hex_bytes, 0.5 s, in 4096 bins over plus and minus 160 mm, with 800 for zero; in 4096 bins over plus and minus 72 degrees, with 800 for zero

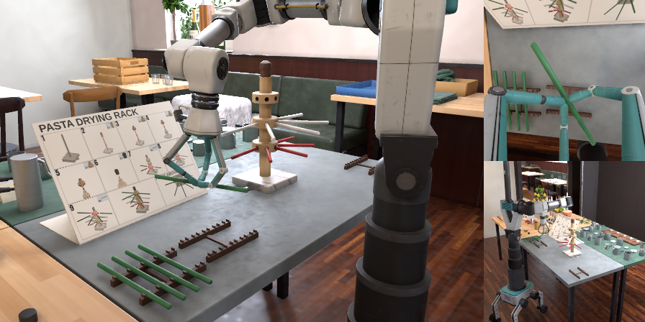R -104 362 925, -11 99 -2, 93 11 35, 4, tips 0 -5 166, 13 8 167, -5 2 166. Base. Camera 470, 0 29 96, 100 1 0

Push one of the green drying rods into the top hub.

CE9B5B4477D08794D7FFF80080E7FF7E67F37F38127EF7F0800800800
